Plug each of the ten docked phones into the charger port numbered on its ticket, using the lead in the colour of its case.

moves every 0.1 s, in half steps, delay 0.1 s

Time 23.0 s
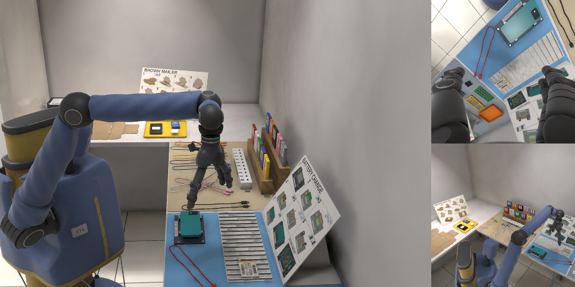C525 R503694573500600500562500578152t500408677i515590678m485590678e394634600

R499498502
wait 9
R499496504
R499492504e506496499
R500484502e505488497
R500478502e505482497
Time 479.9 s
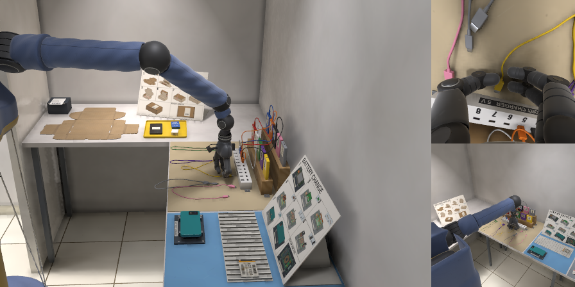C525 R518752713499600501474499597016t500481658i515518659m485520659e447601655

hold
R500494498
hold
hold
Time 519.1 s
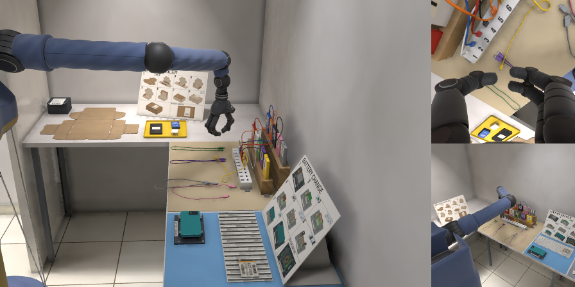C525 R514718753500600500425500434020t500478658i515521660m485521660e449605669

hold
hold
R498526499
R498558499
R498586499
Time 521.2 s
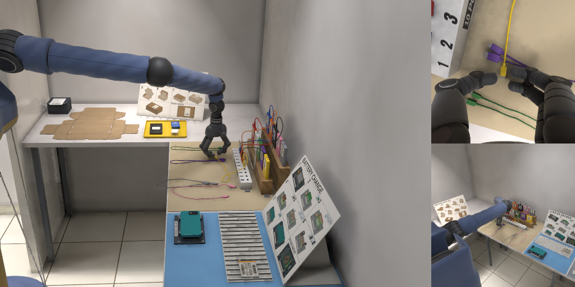C525 R509752762501600500410501456020t500478658i515521660m485521660e448622680

R497514497
R497510497
R497506497
R498504499i500500501m500500501
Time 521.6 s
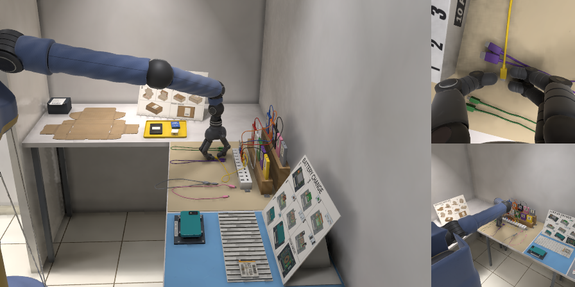C525 R509756762501600500410500457020t500478658i515520659m485520659e448624682

hold
Rt500499501
hold
Ri500501502m500501502
R497502497
R502502489t500499502
R505500480
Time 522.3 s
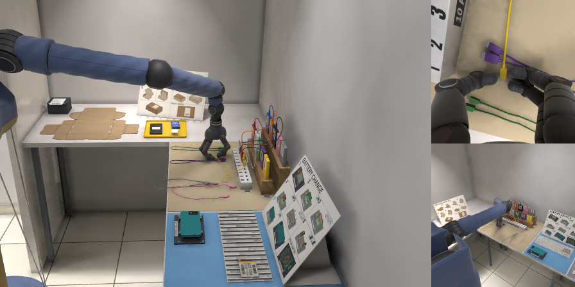C525 R509756762501600500410500457019t500478658i515520660m485520659e448625682

R509500471m500501502
R510502467
R508502467
R507502471
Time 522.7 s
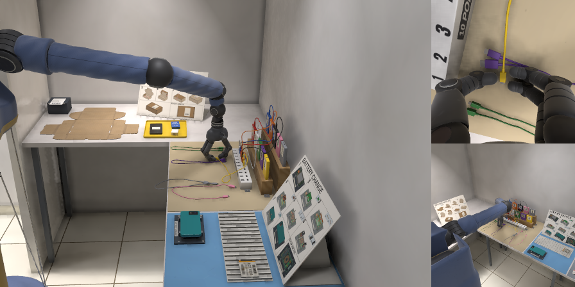C525 R511756757501600500410500457019t500478659i515520660m485520660e448623680

R504502481m500502502
R500502492
R494502501
R492502508
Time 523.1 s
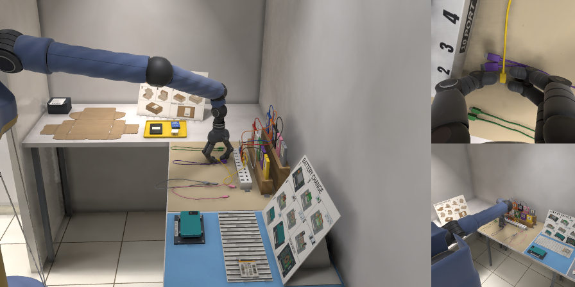C525 R513756754501600500410500457019t500478659i515520660m485520660e448621678

R492502508t500499500m500503501
hold
Ri500502501
hold
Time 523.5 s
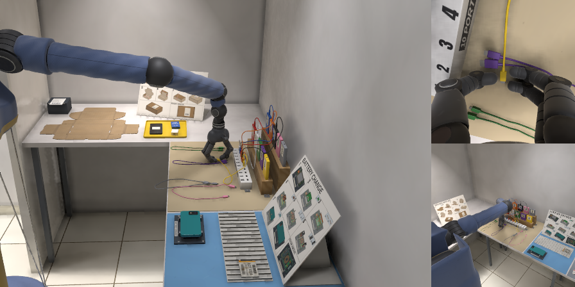C525 R512756755501600500410500457020t500478659i515520660m485520660e448622678

hold
hold
hold
R497500497t500505500i500496501m500496501
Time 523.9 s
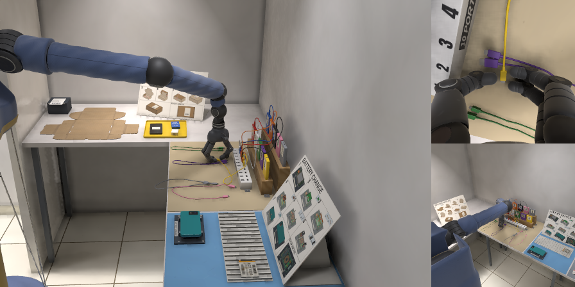C525 R512756755501600500410500457020t500478659i515520660m485521660e448622678

Ri500495500m500495500
R499500496t500505500i500495500m500495500
Rt500504500i500495500m500495500
Ri500495500m500495500
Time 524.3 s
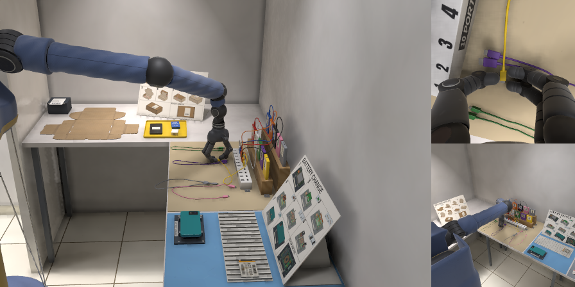C525 R512756755501600500410500457011t500482658i515516660m485517660e448622678

Rt500503500i500495500m500495500
Rt500498500i500501500m500499500
Rt500501499i500499499m500499499
Rt500503498i500497499m500498499
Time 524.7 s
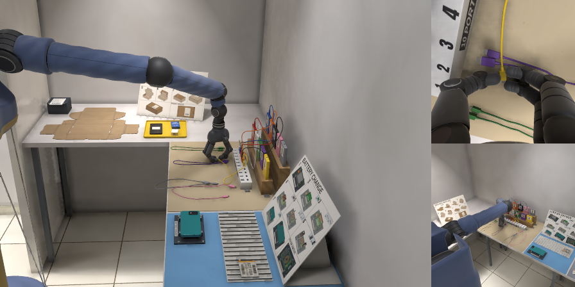C525 R512756755501600500410501457006t500484659i515513660m485512660e448621678

hold
hold
hold
R493492504
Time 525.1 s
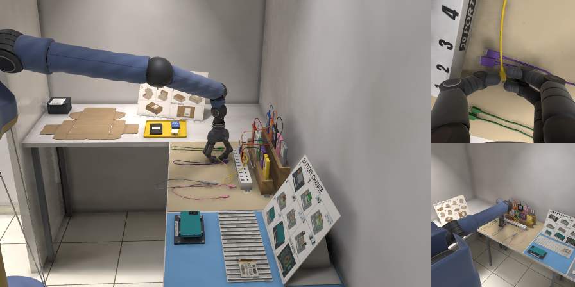C525 R512756755501600499410500457005t500484658i515513660m485512659e448622678

R489488513
R484486527t500502499i500498499
R479490534m500499500
R479496534
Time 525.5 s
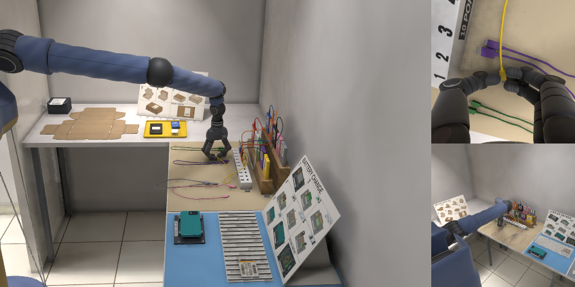C525 R510754759501600500410501457005t500485658i515513660m485512660e448622679

R484500529
R488504517
R491506506
R496502501
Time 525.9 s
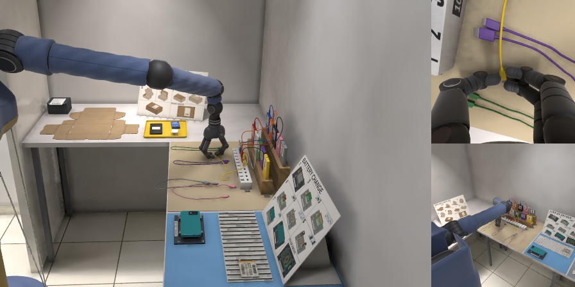C525 R507755764501600500410500457005t500485658i515513660m485512660e448625682

hold
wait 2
Rt500501500i500499500
Rt500499500i500501500m500501500
Rt500497500i500502500m500502500
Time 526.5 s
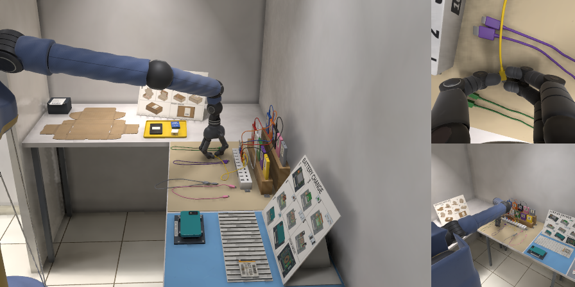C525 R507756765501600500410501457005t500485658i515512660m485512660e448626683

Rt500496500i500504500m500504500
Rt500496500i500505500m500505500
Rt500497500
Rt500497500i500504501m500504501
